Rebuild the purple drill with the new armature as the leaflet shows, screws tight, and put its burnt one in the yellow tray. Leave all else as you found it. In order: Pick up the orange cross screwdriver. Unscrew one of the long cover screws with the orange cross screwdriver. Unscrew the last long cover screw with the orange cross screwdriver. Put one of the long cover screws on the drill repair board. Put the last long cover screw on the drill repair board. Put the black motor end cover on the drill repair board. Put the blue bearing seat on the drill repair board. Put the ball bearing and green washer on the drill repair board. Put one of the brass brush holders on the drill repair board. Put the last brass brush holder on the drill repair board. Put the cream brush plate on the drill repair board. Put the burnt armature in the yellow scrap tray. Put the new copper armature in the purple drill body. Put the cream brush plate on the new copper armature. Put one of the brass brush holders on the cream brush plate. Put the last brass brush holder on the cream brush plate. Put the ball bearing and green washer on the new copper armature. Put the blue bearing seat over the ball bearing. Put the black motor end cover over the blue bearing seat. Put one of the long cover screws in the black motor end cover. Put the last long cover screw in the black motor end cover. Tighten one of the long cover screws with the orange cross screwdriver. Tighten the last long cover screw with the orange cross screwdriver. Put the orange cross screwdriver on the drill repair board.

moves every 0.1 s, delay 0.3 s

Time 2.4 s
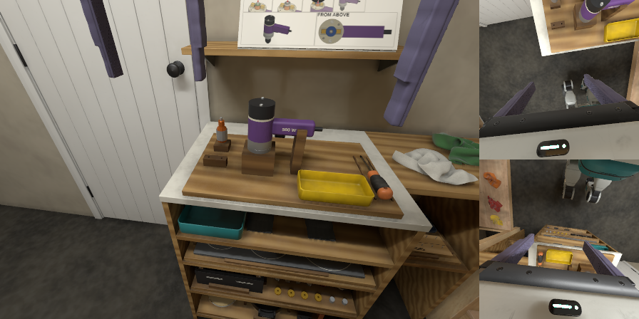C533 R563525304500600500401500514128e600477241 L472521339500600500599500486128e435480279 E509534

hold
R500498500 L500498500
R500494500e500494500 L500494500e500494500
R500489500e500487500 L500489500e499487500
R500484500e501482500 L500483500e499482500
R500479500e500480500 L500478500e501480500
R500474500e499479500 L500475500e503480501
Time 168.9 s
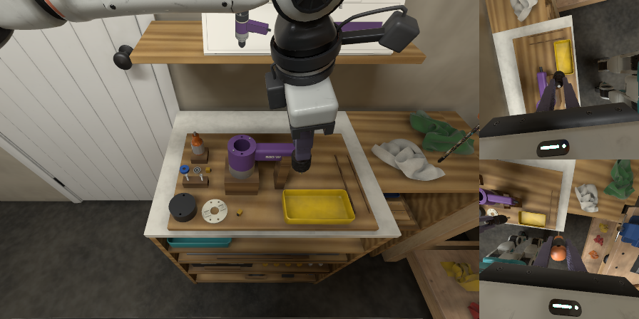C551 R598546316500600500600500501033e633512259 L538579315527595515504515401019e445516302 E500552

L529533496504501491500
L521535498503501493500
L514534499503500495500
L509527500502500497500
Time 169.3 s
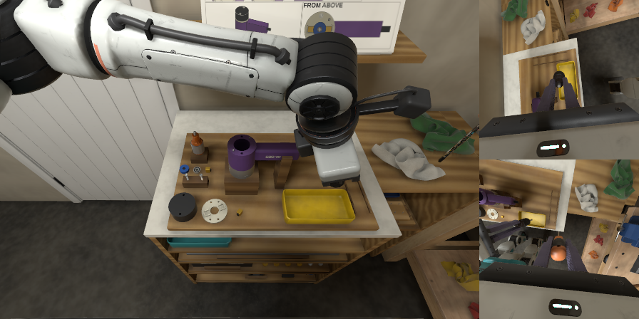C551 R598546316500600500600500501033e633512259 L554594313543587523507522403019e451525303 E500552

L505518501e504509500
L502509501
hold
hold
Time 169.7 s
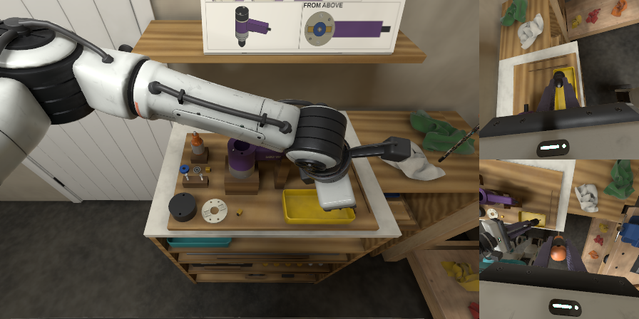C551 R598546316500600500600500501033e633512259 L559606313548584525507525403019e454533304 E500552

L499499501501500499500
hold
hold
L500505499
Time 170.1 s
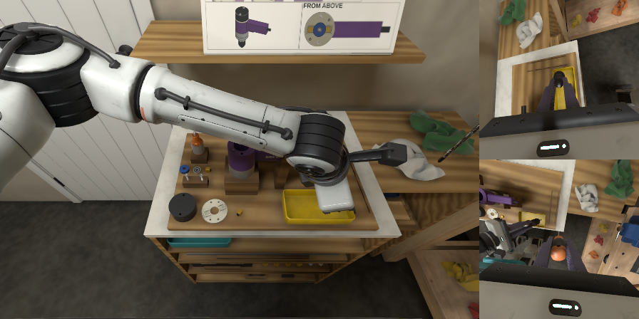C551 R598546316500600500600500501033e633512259 L559607313548584526507525403019e454533304 E500552

L500512499
L500516499
L500516500
L500513500
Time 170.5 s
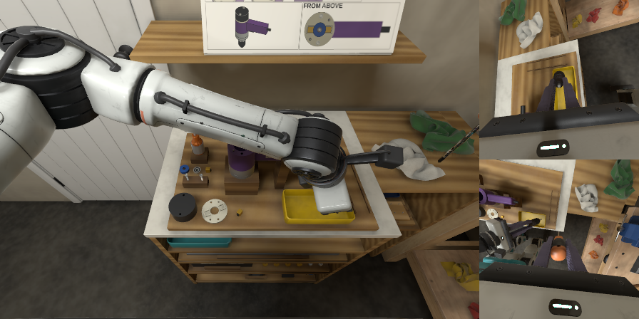C551 R598546316500600500600500501033e633512259 L559610313548584526507525403019e454535304 E500552

L499508500500500499500
L497505500500500498500
L494505501500501496500
L491505501500502495500
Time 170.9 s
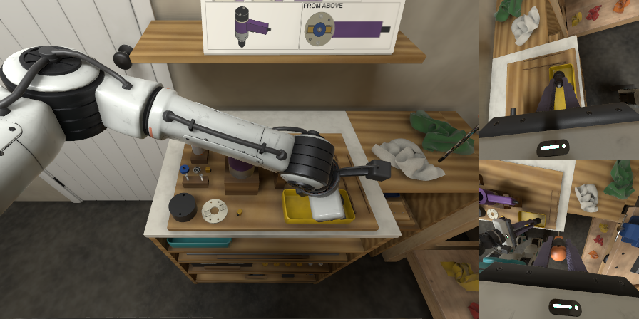C551 R598546316500600500600500501033e633512259 L559616313548584525507525403019e455539304 E500552

L488507501500502494500
L487509501500501494500
L488510501500501494500
L490510502501502494500
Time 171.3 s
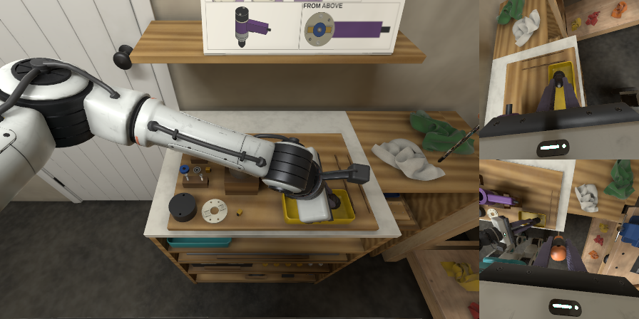C551 R598546316500600500600500501033e633512259 L556618313556579525507525403020e447543304 E500552

L490511502501502494500
L491511502500501494500
L492512503500501494500
L492512503500501496500
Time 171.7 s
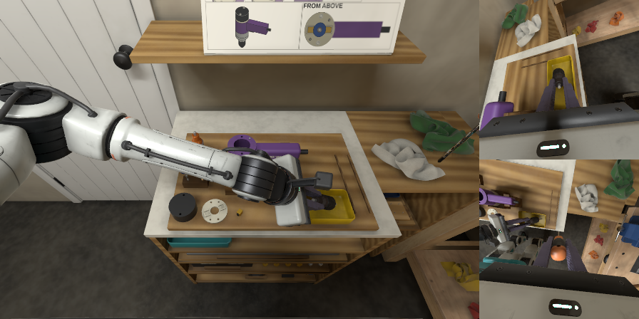C551 R598546316500600500600500501033e633512259 L551623314564573524507525404020e436551302 E500552

L492512503500501498500
L493512503
L493512502e499502499
L496508500
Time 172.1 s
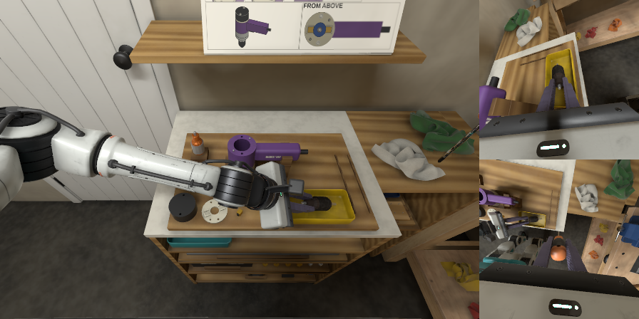C551 R598546316500600500600500501033e633512259 L547628315570568523507525403020e430557300 E500552

hold
hold
hold
L500499500500500500500
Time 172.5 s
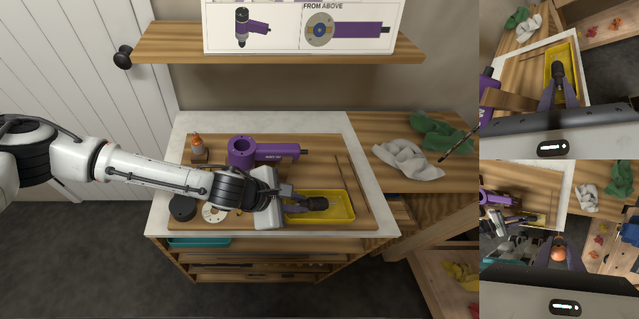C551 R598546316500600500600500501033e633512259 L546631316570568523508525404019e429558299 E500552

hold
hold
hold
L500499500
hold
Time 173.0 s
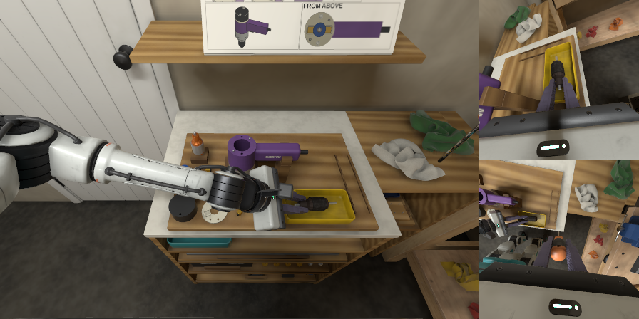C551 R598546316500600500600500501033e633512259 L546631316570568523508525404019e429558299 E500552

hold
hold
L500500500500500500510
L500500500500500500509
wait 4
L499499500
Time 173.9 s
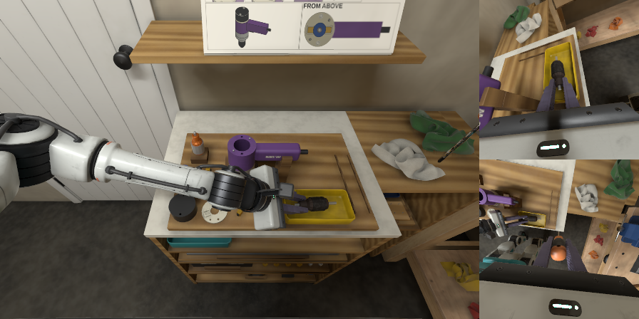C551 R598546316500600500600500501033e633512259 L546631316570568523508525404027e429558299 E500552

L498494499
L497485499500500501500
L494473499499499502500
L491466499498497502500
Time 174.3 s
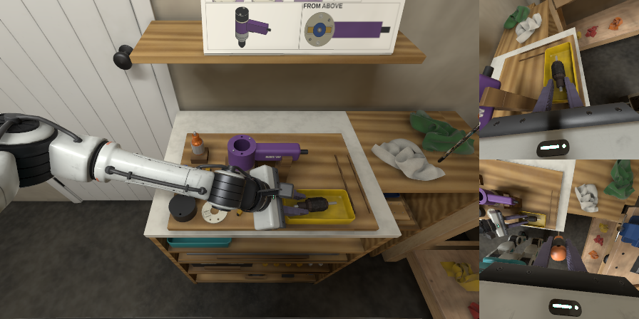C551 R598546316500600500600500501033e633512259 L545630316570568523508525404028e428557299 E500552

L488466498495494504500
L485470499493490507500
L484476499491488508500e503470503
L485481498491487508500e505472503
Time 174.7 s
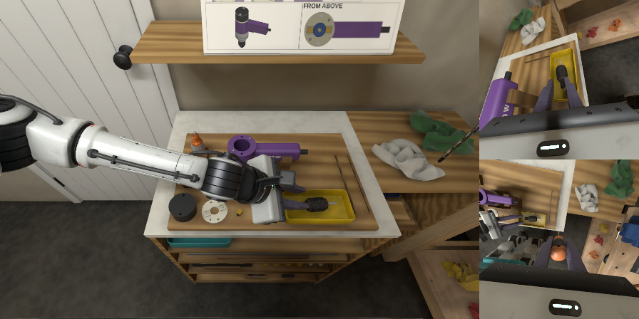C551 R598546316500600500600500501033e633512259 L542618315567570524511523403028e425546301 E500552

L485483498491487509500
L484483498491487509500
L483482499491486508500
L482484499491486507500
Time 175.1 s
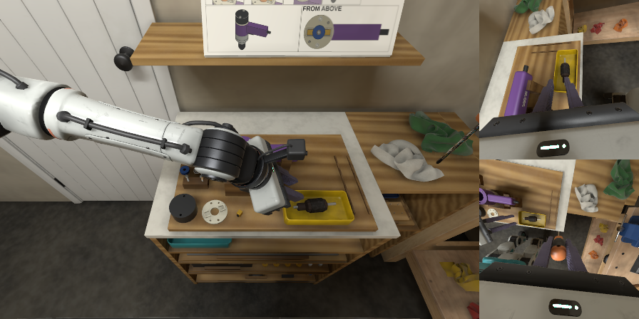C551 R598547316500600500600500501033e633513259 L535608314553581525527512404028e427534302 E500552

L481485501492486507500
L480486503492485507500
L478487503493485506500
L475488504494485505500
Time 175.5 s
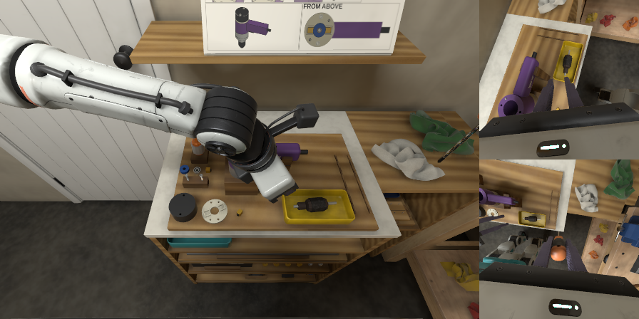C551 R598546316500600500600500501033e633513259 L527600314538589523546504411028e428525302 E500552

L473489506494484505500e492486495
L472491509495483504500
L471493510496483503500
L469494511497483503500
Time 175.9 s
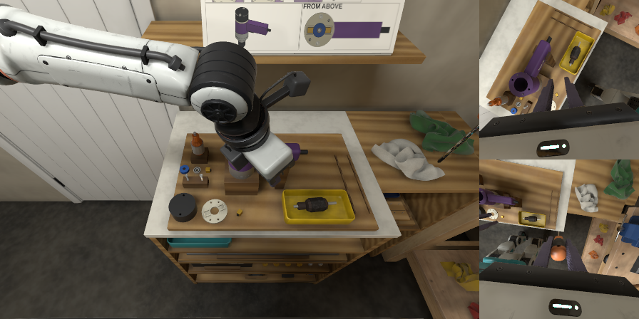C551 R598546316500600500600500501033e633513259 L517594315525594521565499424028e425520300 E500552

L467496512497483502500
L467497514498482502500
L467498518498482502500
L468500521498483502505e486497493
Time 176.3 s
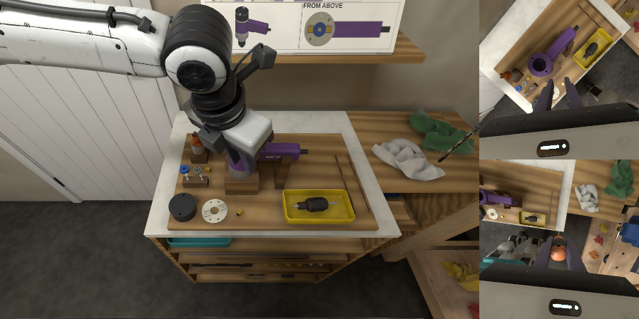C551 R598546316500600500600500501033e633512259 L503591320515597521583499444028e417517297 E500552

L468502526498483501500
L470504533499483501500
L474509540499484501500
L477512545500486501500
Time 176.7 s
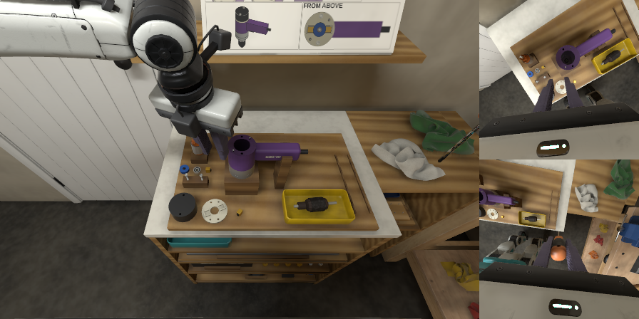C551 R598546316500600500600500501033e633512259 L488590328508598520595499469028e411517294 E500552

L480515546501488501500e508509506
L484517543501490500500e512510508
L491521532501494500500e511511507
L496523521501497500500
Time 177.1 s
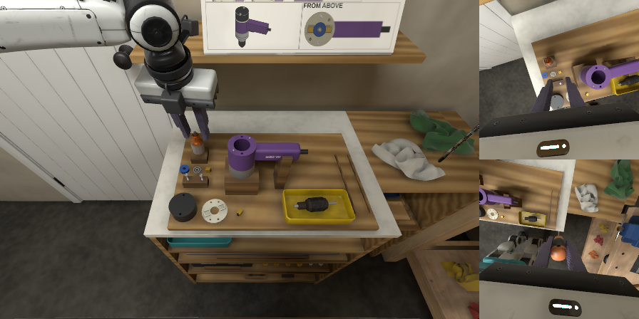C551 R598546316500600500600500501033e633512259 L477595346502598520600500492033e412521295 E500552

L500519511
L500513504
L501506501
hold
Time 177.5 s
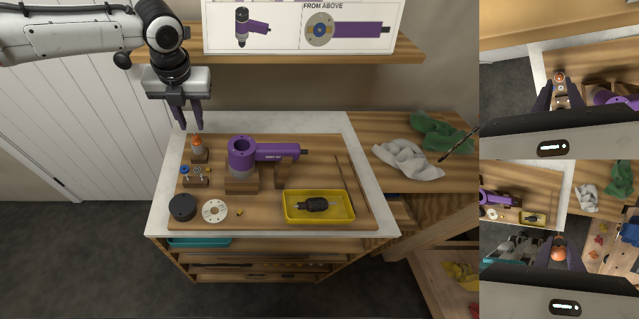C551 R598546316500600500600500501033e633512259 L472604359500598520600500501033e416526298 E500552

hold
hold
hold
hold
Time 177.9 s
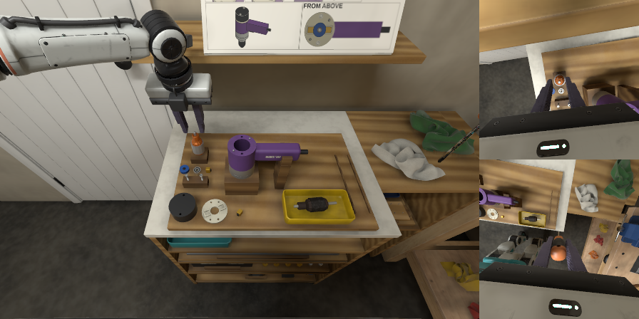C551 R598546316500600500600500501033e633512259 L473606359500598521600500501033e416527298 E500552

hold
L500504500
L500509499
L500513499
L500513500
L500513500
L500511499
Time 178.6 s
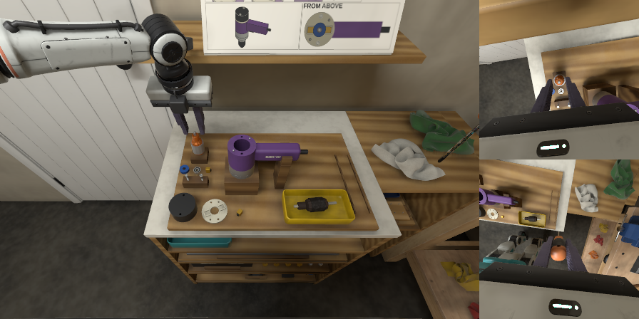C551 R598546316500600500600500501033e633512259 L473609359500598521600500501033e416529298 E500552

L500506500
hold
hold
L500500500500500500467
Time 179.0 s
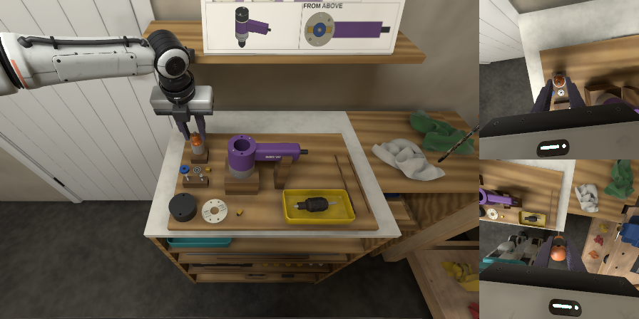C551 R598546316500600500600500501033e633512259 L473614359500598521600500501033e416531298 E500552

hold
hold
hold
hold
hold
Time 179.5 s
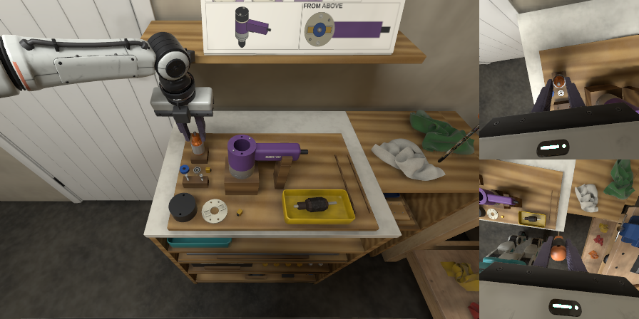C551 R598546316500600500600500501033e633512259 L473614359500598521600500501020e416531299 E500552

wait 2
L500493500
L500485500
L500476501
L501471498e499483498
L503469489
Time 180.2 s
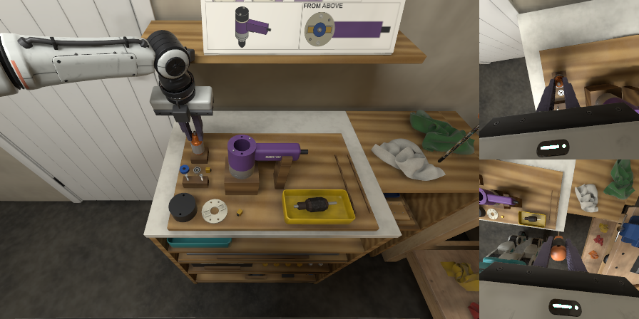C551 R598546316500600500600500501033e633512259 L473612359500598520600500501019e416530298 E500552

L503468480
L505463474
L508459471
L514456473e501475494
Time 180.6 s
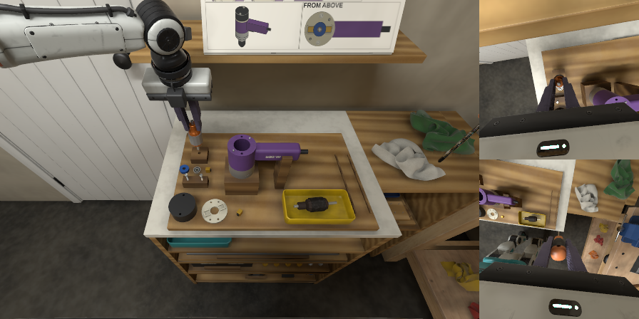C551 R598546316500600500600500501033e633512259 L474598354500598521600500501019e413523296 E500552

L520455477e510474497
L528458481e519477501
L534463485e527480504
L542475490e535485507
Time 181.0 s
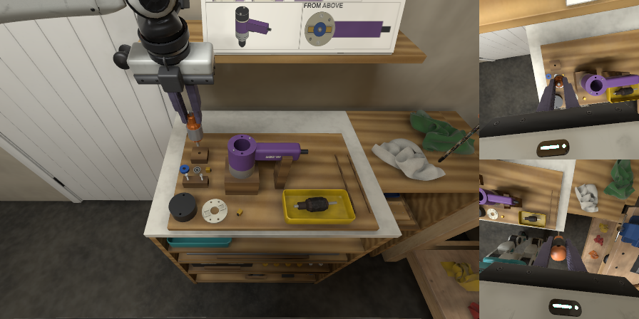C551 R598546316500600500600500501033e633512259 L480580343500598521600500501019e413512294 E500552

L547488493e540491508
L540502496e535497507
L528513498
L514520499
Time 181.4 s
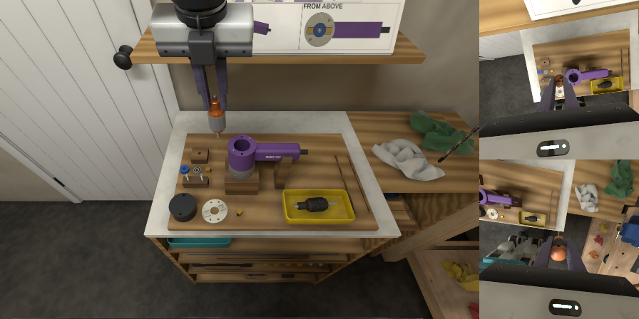C551 R598546316500600500600500501033e633512259 L498569338500598520600500501019e428506297 E500552

L504522500
L500518499
L499511500
L499505500
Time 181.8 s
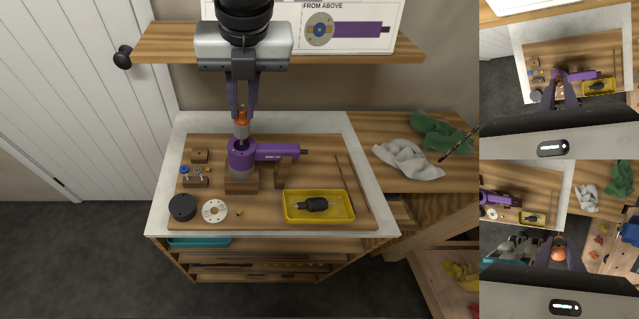C551 R598546316500600500600500501033e633512259 L506577337500598521600500501019e435509299 E500552

hold
hold
hold
hold
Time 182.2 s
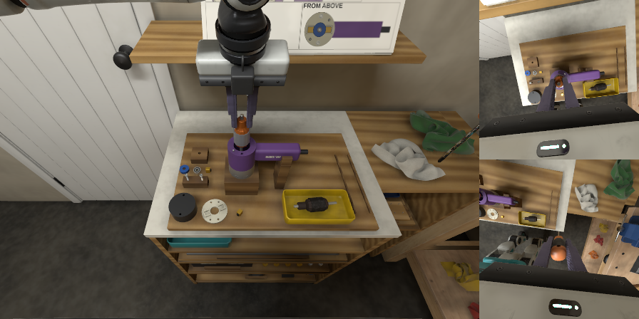C551 R598546316500600500600500501033e633512259 L505580337500598521600500501019e434511300 E500552

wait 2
L500499499
hold
L500500499
L500502499
L500504499
L500504500
L500504500
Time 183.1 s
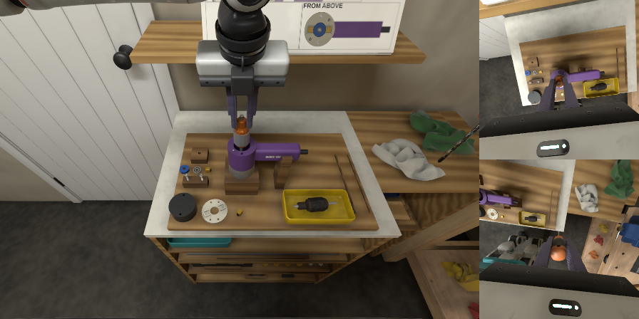C551 R598546316500600500600500501033e633512259 L505581337500598521600500501019e434511300 E500552

L500504500
L500504499
L500505499
L500505500
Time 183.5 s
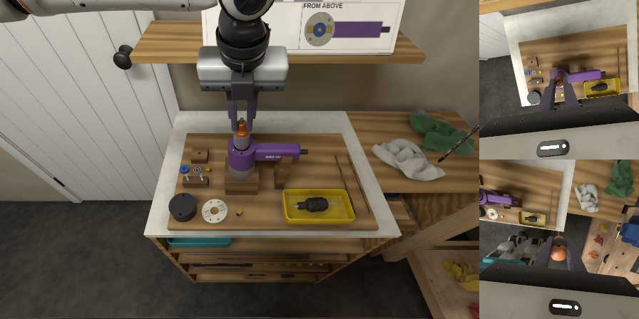C551 R598546316500600500600500501033e633512259 L505583337500598521600500501019e434512300 E500552

L500504500
L500504500
L500504500
L500504500
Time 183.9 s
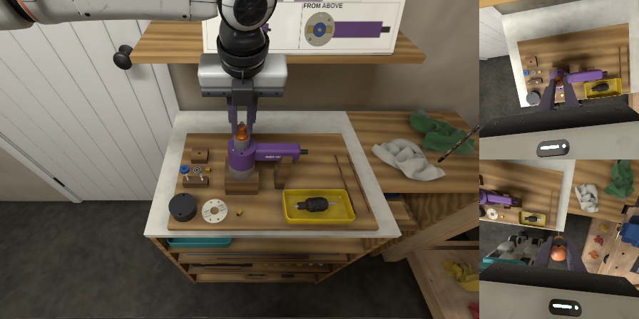C551 R598546316500600500600500501033e633512259 L505585337500598521600500501019e434513300 E500552

L500505500
L500504500
L500504500
L500504500
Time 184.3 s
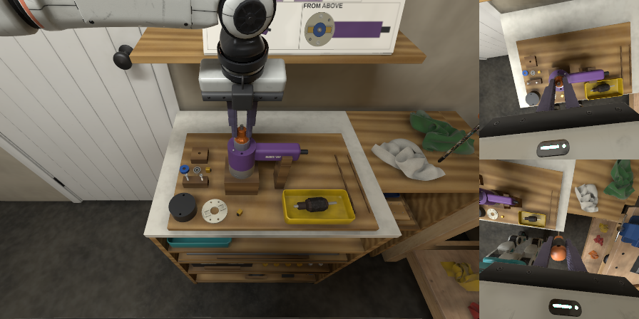C551 R598546316500600500600500501033e633512259 L505588337500598521600500501019e434515301 E500552

L500504500
L500504500
L500505500e502499500
L500505500
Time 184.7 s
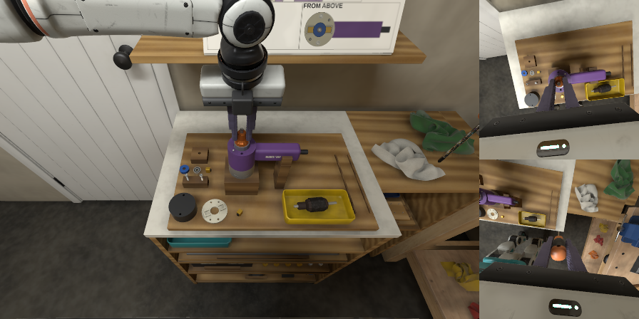C551 R598546316500600500600500501033e633512259 L505590337500598521600500501019e434516301 E500552

L500504500
L500504500
L500504500
L500504500
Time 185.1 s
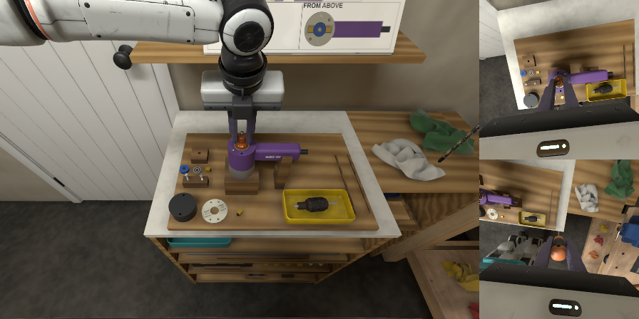C551 R598546316500600500600500501033e633512259 L505593337500598521600500501019e434516301 E500552

L500504500
L500502500
L500502499
hold
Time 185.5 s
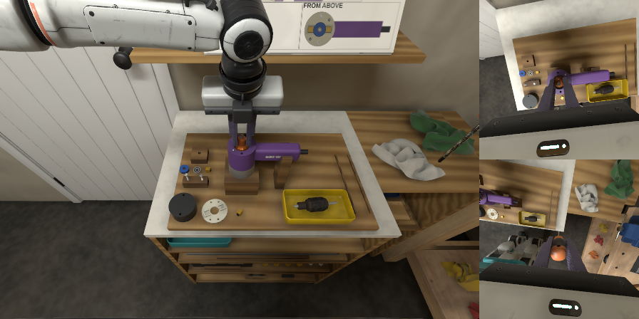C551 R598546316500600500600500501033e633512259 L505595337500598521600500501019e435517301 E500552

hold
L500499500500500500500
hold
hold
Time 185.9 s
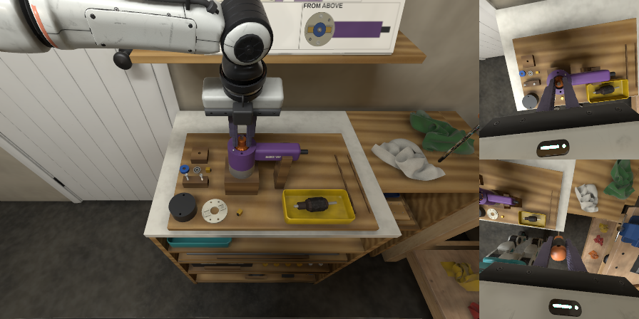C551 R598546316500600500600500501033e633512259 L505595337500598521600500501019e435517301 E500552

hold
L500500500500500500514
hold
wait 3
L500495500
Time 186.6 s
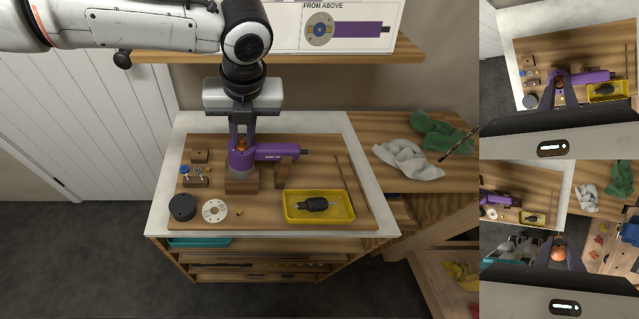C551 R598546316500600500600500501033e633512259 L505595337500598521600500501034e435517301 E500552

L500489500
L499482499499501500500
L497477497499504500540
L494482493499509501540
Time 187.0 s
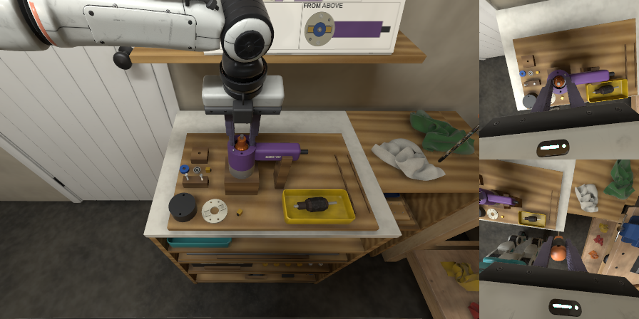C551 R598546316500600500600500501033e633512259 L505592337500598521600500501033e434516301 E500552

L491492489498514502540
L490499487497517502540
L490501486496517502524
L490501485497517502500e488499497
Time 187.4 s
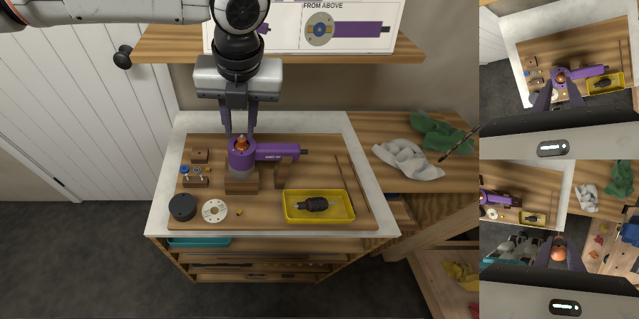C551 R598546316500600500600500501033e633512259 L503585334501598519599501487056e431514300 E500552

L489502486497518502500
L489503487497518502500
L490506487497517502500
L490509487497517503500
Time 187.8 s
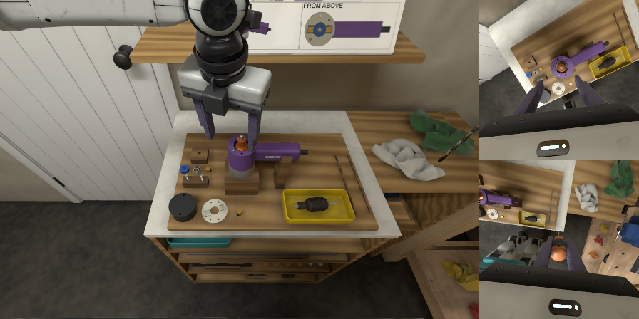C551 R598546316500600500600500501033e633512259 L498586328503599514592503461080e424514298 E500552

L490511487497517503500
L491516488497517502500
L491521488497517502500
L491524488497517502500
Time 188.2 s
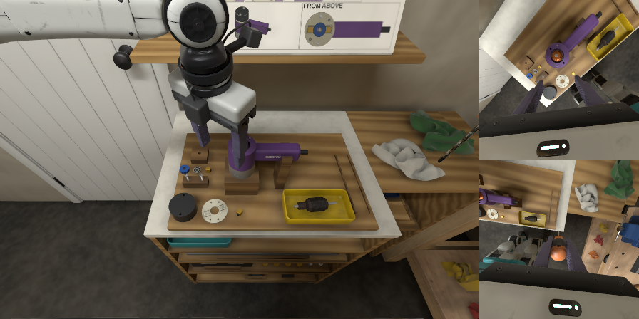C551 R598546316500600500600500501033e633512259 L494589322503600509578503437080e420517298 E500552

L492527489497517502500e494511500
L492533489497516502500
L493539490497515502500
L494544493498511501500
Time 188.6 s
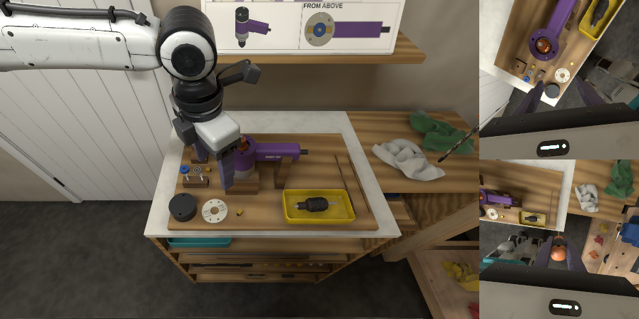C551 R598546316500600500600500501033e633512259 L490600317502600503558502419080e417523298 E500552

L497548496499507500500
L499544498e504520503
L500536499
L500524500
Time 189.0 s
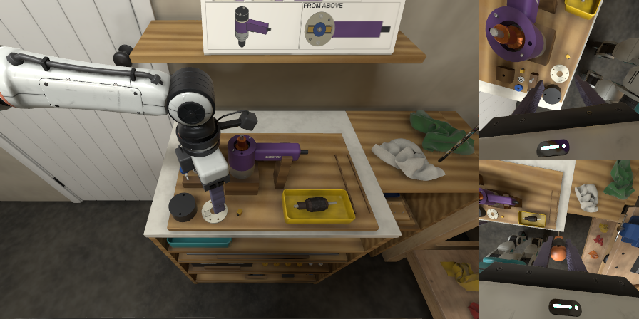C551 R598546316500600500600500501033e633512259 L488619313500600500543500410080e417533299 E500552

L500516499
L500508500
hold
hold
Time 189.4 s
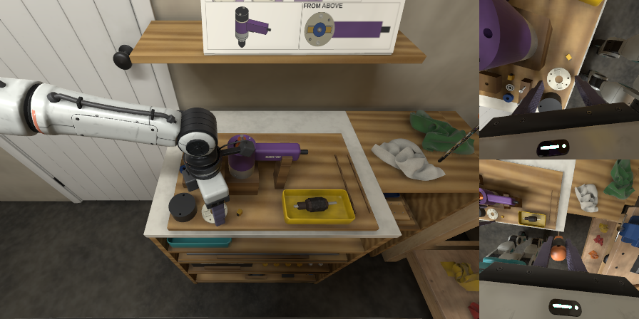C551 R598546316500600500600500501033e633512259 L488632313500600500543500409080e418539299 E500552

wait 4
L500504500
L500508500
L500509500
L500509500
